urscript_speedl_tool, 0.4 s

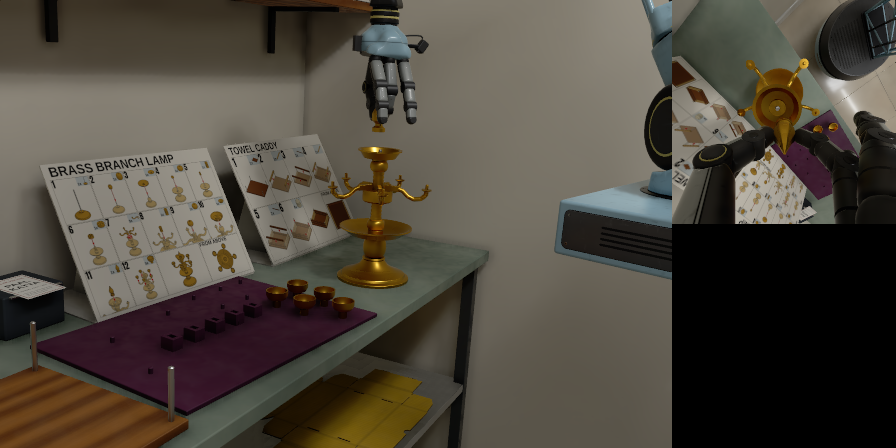R 96 105 1523, 0 100 -1, 31 -1 -95, 23, tips 0 -24 175, 30 99 175, 0 22 177, -30 95 176. Camera 476, 1 23 97, 100 -5 0

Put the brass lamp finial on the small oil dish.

speedl(in_tool([0.025, -0.021, 0.064, -0.01, 0.00, -0.18]), a=5)
rq_move(241)
set_thumb([0.000, 0.000, 0.000])
set_index([0.000, 0.000, 0.000])
set_middle([0.000, 0.000, 0.000])
set_ring([0.000, 0.000, 0.000])
